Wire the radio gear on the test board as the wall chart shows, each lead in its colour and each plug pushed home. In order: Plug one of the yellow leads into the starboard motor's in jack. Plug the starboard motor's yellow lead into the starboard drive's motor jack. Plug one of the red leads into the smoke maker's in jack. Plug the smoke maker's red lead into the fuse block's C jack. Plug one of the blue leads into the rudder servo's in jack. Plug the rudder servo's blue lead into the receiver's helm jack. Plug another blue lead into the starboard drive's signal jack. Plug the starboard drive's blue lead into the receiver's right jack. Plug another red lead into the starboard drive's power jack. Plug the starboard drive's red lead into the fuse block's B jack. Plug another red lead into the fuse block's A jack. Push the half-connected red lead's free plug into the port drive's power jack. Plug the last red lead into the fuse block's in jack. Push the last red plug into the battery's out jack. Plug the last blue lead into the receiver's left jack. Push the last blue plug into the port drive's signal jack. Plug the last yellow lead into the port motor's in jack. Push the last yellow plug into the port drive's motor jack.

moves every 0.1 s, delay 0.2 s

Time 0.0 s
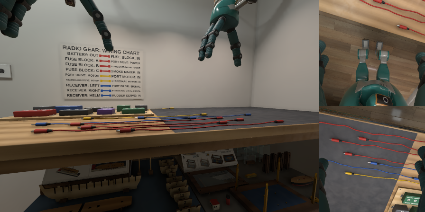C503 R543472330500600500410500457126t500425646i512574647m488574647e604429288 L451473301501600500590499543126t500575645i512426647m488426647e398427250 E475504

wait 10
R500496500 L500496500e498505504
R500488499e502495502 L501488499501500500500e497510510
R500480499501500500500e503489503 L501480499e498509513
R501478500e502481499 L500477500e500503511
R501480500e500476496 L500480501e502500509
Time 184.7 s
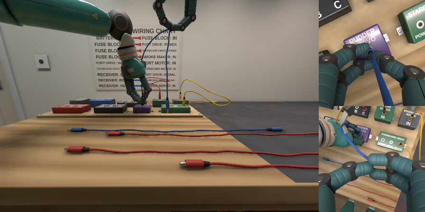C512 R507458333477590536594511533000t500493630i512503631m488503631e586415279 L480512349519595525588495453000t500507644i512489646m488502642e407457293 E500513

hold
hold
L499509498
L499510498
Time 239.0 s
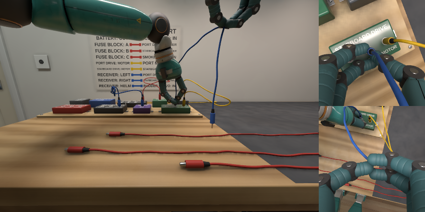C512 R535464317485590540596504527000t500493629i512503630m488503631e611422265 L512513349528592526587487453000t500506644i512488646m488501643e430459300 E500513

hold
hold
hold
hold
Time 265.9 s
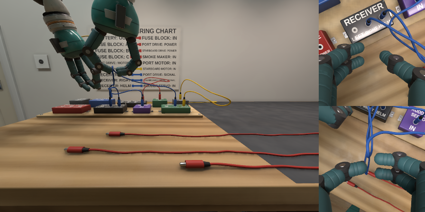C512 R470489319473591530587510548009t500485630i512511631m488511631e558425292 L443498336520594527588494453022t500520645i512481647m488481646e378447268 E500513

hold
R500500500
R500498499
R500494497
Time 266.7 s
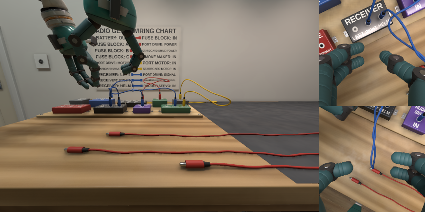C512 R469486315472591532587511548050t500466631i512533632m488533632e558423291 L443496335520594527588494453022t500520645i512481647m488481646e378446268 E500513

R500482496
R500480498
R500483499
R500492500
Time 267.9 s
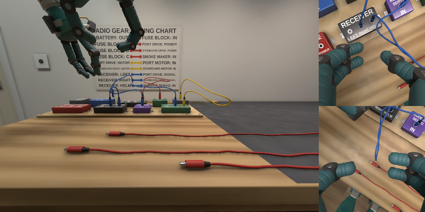C512 R470475312471591528579507560037t500473630i512527631m488527631e561419288 L447485332525592528587491451025t500522645i512480647m488480646e378443266 E500513

R506500496500482496500t500501499i500500499m500499499 L538494471502503493500
R506500496501482496500t500503500i500495500m500495500 L541499469502503493500
R506501496501483495500t500503500i500496500m500496500 L541500469503503493500
R504500495501483496500t500504500i500495500m500496500 L541500470503503493500
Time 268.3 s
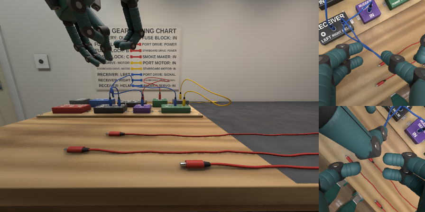C512 R473476310470593522563502578028t500477629i512522630m488522630e564421290 L460479323534589531584486447026t500522645i512479647m488479646e378440266 E500513

R504501495500482496500t500504500i500494499m500496500 L540500472503503493500t500503501
R501499496500482497500t500503500i500495500m500495500 L535500476502503494500t500512504e511495511
R501502498500483495500t500503500 L528499480502502497500t500511503
R500502502499484493500t500501499i500499500m500500499 L519499484t500507502
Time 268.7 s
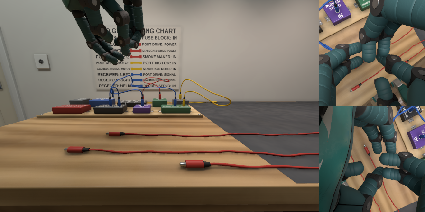C512 R476476307471594517540496592022t500481629i512518630m488521631e567424291 L477480311544584533580480444019t500515643i512479647m488479646e381440269 E500513

R500504504498486492500t500503498i500498499m500499499 Lt500506501
R500504505498486491500t500500499i500499500m500499500e486502503
R502504504498486491500t500503499i500498499m500497499
R503505501499483491500t500506499i500497499m500496499 Lt500503500
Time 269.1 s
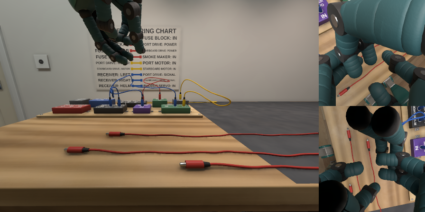C512 R479476304471595511509491599018t500480629i512514630m488516630e569426291 L483480307551581530577473442027t500524646i512479647m488479646e382441270 E500513

R504505501500481490500t500508498 Lt500502500
R504505500501480490500
R504506499502480490500t500502500i500502501m500502501
R504506497503479491500t500504500i500501501m500501501
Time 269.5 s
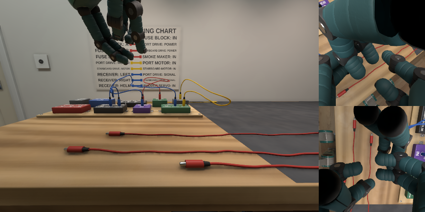C512 R481475303475597504486493599016t500479629i512512629m488512629e568427292 L484480306550579535579475444027t500523646i512479647m488479646e382440271 E500513

R505507496504478491500t500505501i500503501m500502501
R506507495506477491500t500505499i500501500m500500501 Lt500502500
R507508495508475491500t500508497i500499499m500498499e490495499
R509508494510473490500t500510496i500497499
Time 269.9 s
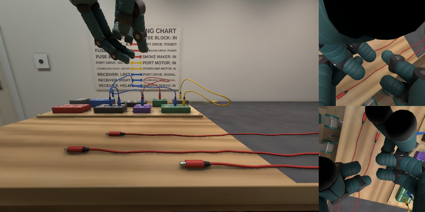C512 R482475302480598497466496594019t500477631i512513630m488513630e566429293 L485479305549578540580478444027t500523646i512479647m488479646e383439271 E500513

R511509495512470489500t500512495 Li500503500
R514508497514466487500 Li500505499
R516508499516460486500 L494500510i500508499
R517507500517455485500 Lt500506500i500510499
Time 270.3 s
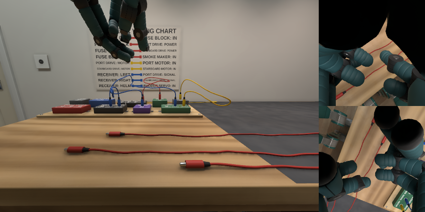C512 R482475299481598490453500588024t500471633i512512629m488512629e565431294 L486479303549576542580480443027t500521646i512473647m488479646e383438271 E500513

R511505500517458488500 Lt500511500
R505503496513464491500 Lt500510500i500501500
R504503493508470492500 Lt500506500i500498500
R504502494505475495500t500503500i500504502m500501501 Lt500503500
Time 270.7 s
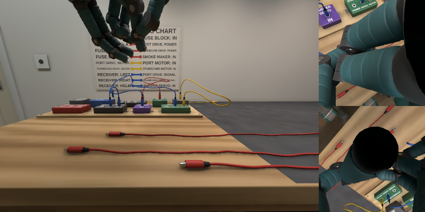C512 R488477298494600495421498561015t500480630i512511629m488513630e565431294 L484479305548578541581478446026t500524645i512481646m488479646e383438271 E500513

R505501495503478497500t500503501 Lt500500501
R506501494502479498500e504501500 Lt500498500
R506502492502479499500i500502501e506499499 Lt500498500
R506502491502479500500 Lt500498500
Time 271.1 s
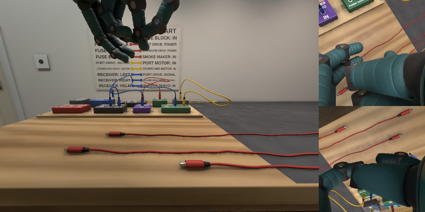C512 R490477296500600498405501531014t500483630i512514630m488515631e563432295 L485479304547581536579480442030t500527646i512479646m488479646e384438272 E500513

R507501490503479501500i500501500 Lt500497500
R508502489504478501500 Lt500497500
R508502488505477502500t500501499 Lt500496499
R508501486506477502500t500500499m500498500 Lt500495499
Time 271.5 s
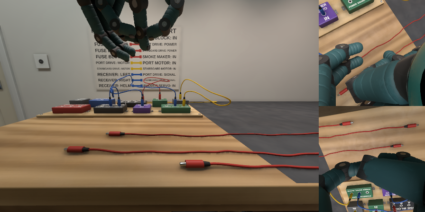C512 R493478295501600495400502506014t500485630i512516631m488516631e564433295 L486479303545580538579483441030t500526646i512479646m488479646e385437273 E500513

R509501485507476502500t500499500i500497500 Lt500494499
R500500500500500500500i500496499m500497500 L500500500500500500500t500495499i500498500m500498500
Ri500494499
Lt500495498
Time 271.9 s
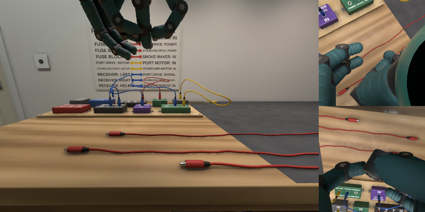C512 R494478294503599490401502485015t500485629i512518632m488516631e565435296 L486478302543579543581488442030t500526646i512479646m488479646e386436274 E500513

Ri500499500 Lt500497499
Rm500496498
Rt500495500i500506500m500501498 Lt500504500i500495500m500495500
R502500500t500486501i500515500m500511498 Lt500514500i500487500m500486500
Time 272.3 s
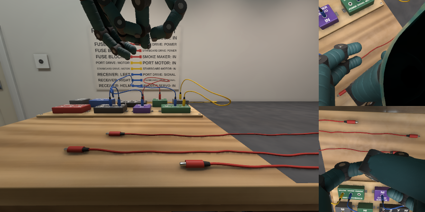C512 R494478295503600492400502491013t500485630i512514631m488516632e564435296 L487478302544580541580486441028t500522645i512477646m488477646e387436274 E500513

R503501501t500483501i500522500m500515498 Lt500526499i500479500m500479500
R503501501t500487500i500521499m500516499 Lt500530498i500480500m500480500
R502501501i500516499m500509501 Lt500525498i500486500
R502501501i500510499 Lt500517498
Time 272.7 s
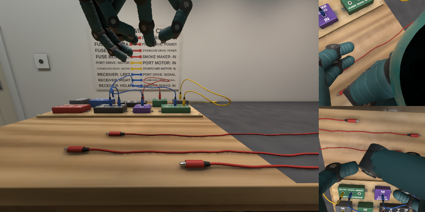C512 R494478295503600493400502491040t500471631i512530631m488527630e565436296 L486479302545580540580485441060t500540645i512463647m488463647e386436274 E500513

R502502501 Lt500508499m500497500
R502502501i500501500 Lt500502500
R502502502i500497500 Lt500498501
R503502502i500495501m500499500 Lt500495502
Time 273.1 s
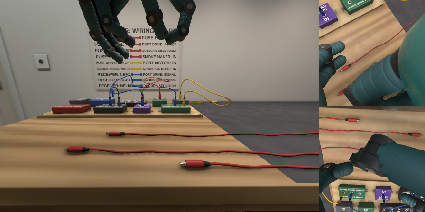C512 R495479296502600493400501491054t500467630i512542630m488533631e566436296 L486479302545580540579485441090t500560643i512453647m488453647e386437274 E500513

Ri500494501 Lt500493502
R502501501i500494501 Lt500492501
R502502501i500495501 Lt500493501
R502502501 Lt500495500
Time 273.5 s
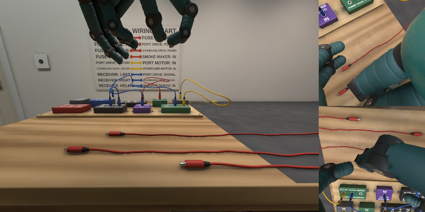C512 R496480296502600493400501491051t500467630i512537631m488533631e567437296 L486479302545580540579485441085t500555645i512453647m488453647e386437273 E500513

R503502501i500498500
R503502501
R503502501i500499500
R503502500
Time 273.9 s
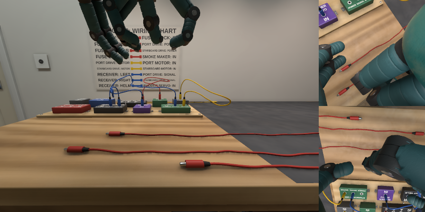C512 R497481297502600493400501491049t500467630i512533631m488532631e568437296 L486479302545580540579485441079t500549645i512453647m488453647e386437273 E500513

R503503500
R503503500
R503502500
R503502500
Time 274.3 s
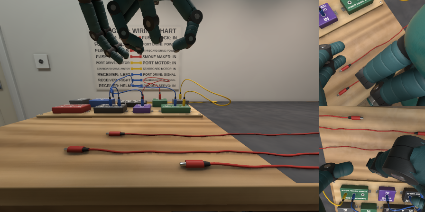C512 R499482297502600493400501491049t500467630i512533631m488532631e570438296 L486479302545580540579485441079t500549645i512453647m488453647e386437273 E500513

R503502500
hold
hold
hold
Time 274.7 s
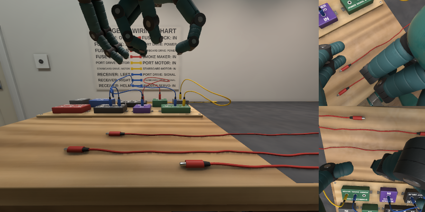C512 R500483297502600493400501491049t500467630i512532631m488532631e571439296 L486479302545580540579485441079t500549645i512453647m488453647e386437273 E500513

hold
hold
L499500500
hold
R499500500
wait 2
R502501505
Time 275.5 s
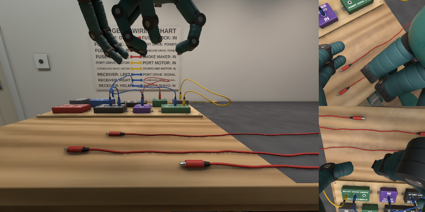C512 R500483297502600493400501491049t500467630i512533631m488532631e571439296 L486479302545580540579485441079t500549645i512453647m488453647e386437273 E500513

R503501510
R504502512
R504502512
R506502512
